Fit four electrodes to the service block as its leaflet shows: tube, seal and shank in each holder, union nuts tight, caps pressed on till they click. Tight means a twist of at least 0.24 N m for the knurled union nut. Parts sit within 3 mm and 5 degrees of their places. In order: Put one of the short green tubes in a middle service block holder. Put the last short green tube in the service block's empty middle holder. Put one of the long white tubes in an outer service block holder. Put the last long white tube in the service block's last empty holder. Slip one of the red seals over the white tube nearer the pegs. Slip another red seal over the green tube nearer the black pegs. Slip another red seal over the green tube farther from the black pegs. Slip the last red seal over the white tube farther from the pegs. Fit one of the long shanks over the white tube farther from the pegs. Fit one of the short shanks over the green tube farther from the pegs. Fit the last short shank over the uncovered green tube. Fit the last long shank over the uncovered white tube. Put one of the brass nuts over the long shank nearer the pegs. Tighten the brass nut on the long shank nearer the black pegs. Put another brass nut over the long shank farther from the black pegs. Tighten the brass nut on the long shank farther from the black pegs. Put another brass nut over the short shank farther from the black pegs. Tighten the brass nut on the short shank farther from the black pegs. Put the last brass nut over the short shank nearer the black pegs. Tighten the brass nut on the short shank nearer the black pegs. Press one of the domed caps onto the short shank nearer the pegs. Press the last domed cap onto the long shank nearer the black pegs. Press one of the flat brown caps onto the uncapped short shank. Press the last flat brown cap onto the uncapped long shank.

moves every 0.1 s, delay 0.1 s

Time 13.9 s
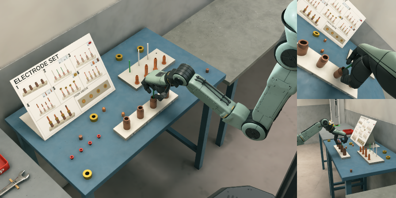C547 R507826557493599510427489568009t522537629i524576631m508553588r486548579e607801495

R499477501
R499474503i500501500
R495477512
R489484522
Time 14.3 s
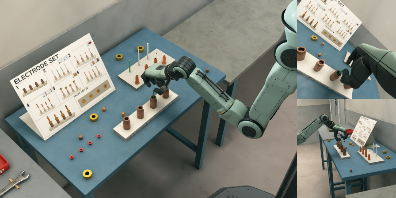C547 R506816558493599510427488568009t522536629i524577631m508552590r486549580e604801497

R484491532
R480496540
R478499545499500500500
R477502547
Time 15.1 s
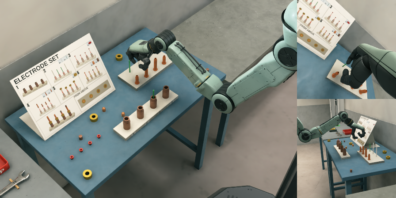C547 R488814595494600507427491568010t522536629i523577631m508552590r486549580e580790519

R480508542
R483509535500500501500
R488509524
R493508514
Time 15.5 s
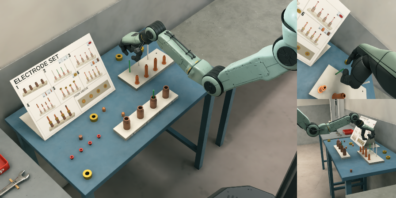C547 R479818612494600505427492567010t522536629i523577631m508552590r486549580e570780533

R497506506
hold
hold
hold
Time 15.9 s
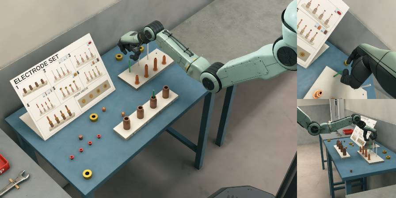C547 R478820614493600506427491567010t522536629i523577631m508552590r486549580e569777535

R500506500
R500512500
R500519499
R500524499t500502500i500498500
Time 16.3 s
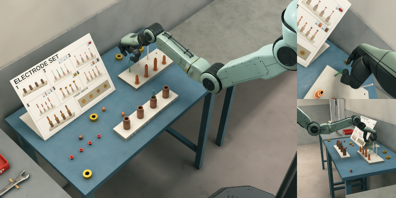C547 R478823614493600506427491567010t522536629i523577631m508552590r486549580e569778535

R501523500t500505500i501495500
R500518500i501495500
R500513500i501495500
R500508500i500495500
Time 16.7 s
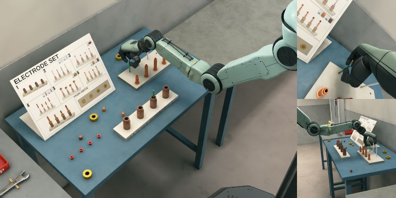C547 R478833614493600506427491567003t522540629i524572631m508552590r486549580e569778534

Rt500501500i500495500
Rt500503500i500495500
R500500499t500504500i501495500
Rt500504500i501496500
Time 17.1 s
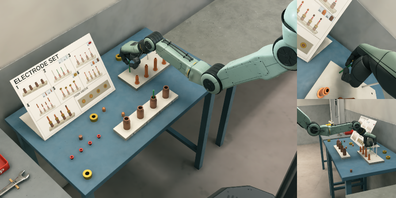C547 R478834614493600506427491567000t522542629i525566631m508552590r486549580e569778534

R500500500t500500499i500499499
Rt500502498i500498498m500500498r500500498
R500499500t501504497i501496497m500499496r500500496
R500493500
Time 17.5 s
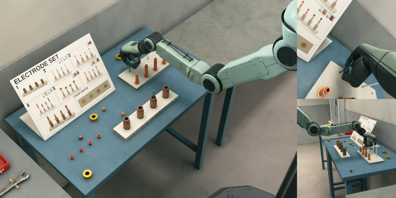C547 R478834614493600506427491567000t522543628i525564630m508552589r486549579e569778534

R500485500t501505498i501496498m500500496r500500496
R501479499m500500496r500500497
R501477497m500500496r500500497
R502477491m500500496r500501497
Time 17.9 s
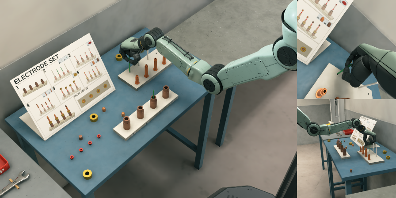C547 R478827614493600507427490567000t522544628i526564630m508551583r486549574e570779534

R502478485m500500496r500501497
R504481478
R505483471m500501497r500501497
R506485463
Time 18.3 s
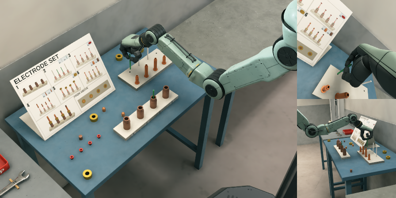C547 R480818606493600507427490568000t522544628i526564630m508552579r486550570e571782530

R508487457
R508490453499500500500m500502499r500501499
R508493452
R509494452
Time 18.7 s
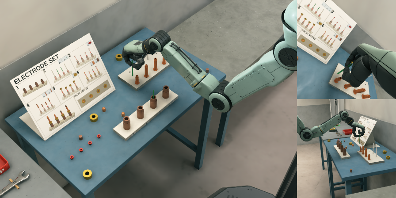C547 R484812587492599507427489568000t522544628i526564630m508554576r486551568e577789520

R509495452
R509496451
R509496451
R508497452
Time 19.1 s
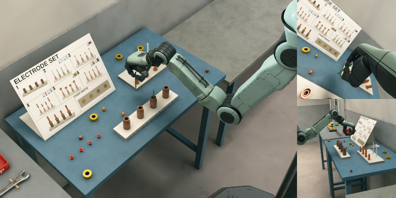C547 R488810566492599507427489568000t522544628i526564630m508554576r486551568e584794508

R508498454
R507500460
R505502467
R504505477
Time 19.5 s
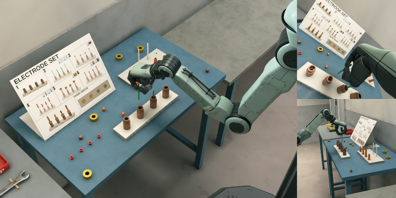C547 R492809547492599507427489568000t522544628i526564630m508554576r486551568e590798500

R502506486
R501504494
hold
hold
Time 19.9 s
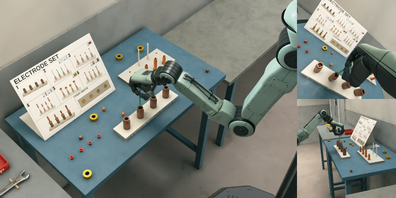C547 R493811542493600506427490568000t522544628i526564630m508554576r486551568e593799497

hold
R500504499501500500500
R500509499502500500500
R500510499
R500510500501500500500
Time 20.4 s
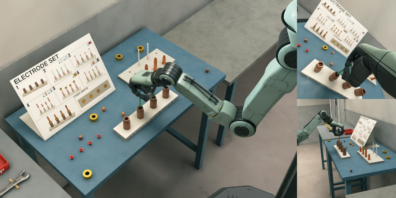C547 R493813542493599508427490568000t522544628i526564630m508554576r486551568e594799496

R500515500
R500520500
R500522500
R500520500
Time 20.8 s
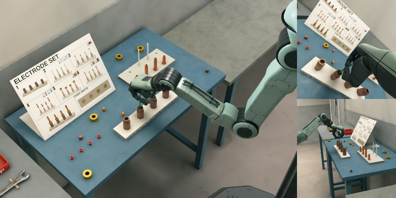C547 R493819542493599508427489567000t522544628i526564630m508554576r486551568e597800495

R500515500
R500509500
R500504500
hold
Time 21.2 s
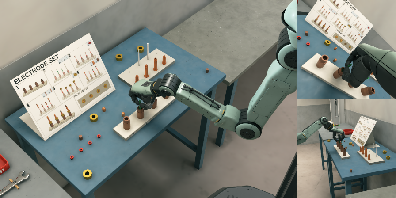C547 R493826542493599508427489567000t522544628i526564630m508554576r486551568e599800495

hold
Rt501502499i500498499
Rt500499500i500499500
Ri500501500
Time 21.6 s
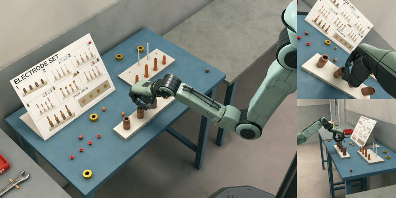C547 R493826542493599509427489567000t522544628i525564630m508554576r486551568e600800495

Rt500499500
Rt500499500i500502500
hold
Rt500495500i499505500m500500501r500500501
Rt500493500i499509500m500499506r500498505
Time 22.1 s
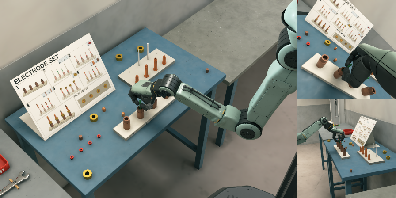C547 R492826542493599509427489567000t522542628i525566630m508554576r486551568e600800495

Rt500495501m500498509r500499506
Rt500499501i499505500m500498509r500499507
R500496500m500500506r500499506
R500488499m500500504r500499505
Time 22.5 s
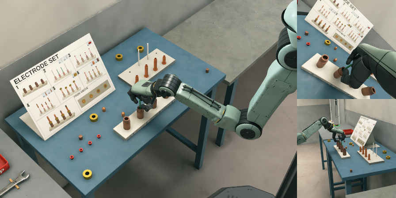C547 R493826542493599508427489567008t522537629i524575630m508552586r486550576e600800495

R500479500t500499500i499502500
R500474502
R501475509i500501500
R502480521
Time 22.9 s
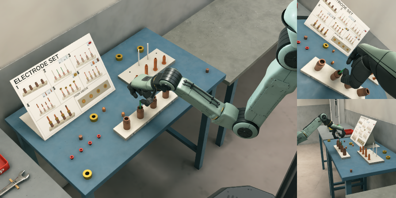C547 R493817542492599509427489567009t522536629i523577630m508552589r486549579e597800496

R503485533
R504490543
R504493549
R504496550
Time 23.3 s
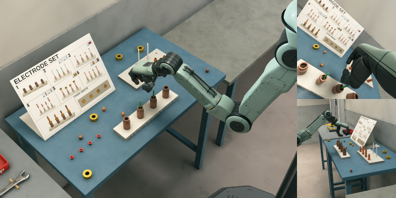C547 R494811558493599508427489567009t522536629i523577630m508552589r486549579e592798501

R505498551
R505499551
R505499551500500500500
R505499550
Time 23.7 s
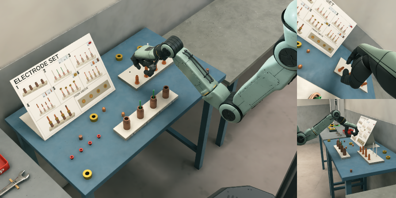C547 R495810581493599508427490567009t522536629i524577630m508552589r486549579e587795511

R505499551
R505499551
R505500550500501501500
R504500550
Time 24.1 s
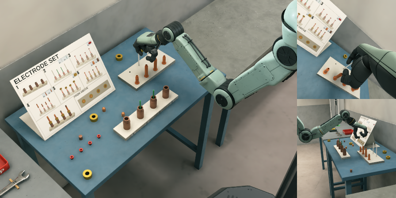C547 R498810604493600507427490567009t522536629i524577630m508552589r486549579e582789524

R504500551
R504501550
R504503545500500500500
R504504538
